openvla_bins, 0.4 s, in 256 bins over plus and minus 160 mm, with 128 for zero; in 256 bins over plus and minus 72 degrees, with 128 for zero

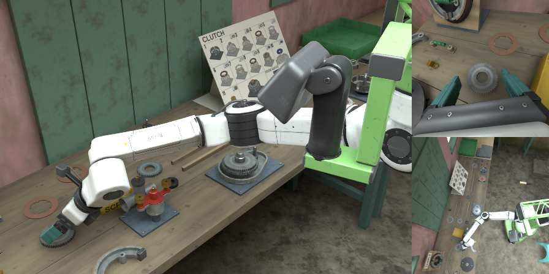R -354 209 1107, -66 51 55, 28 -51 81, 91. Base. Camera 1625, -2 -85 -53

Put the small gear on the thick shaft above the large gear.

117 141 142 128 128 128 247 128 128 128
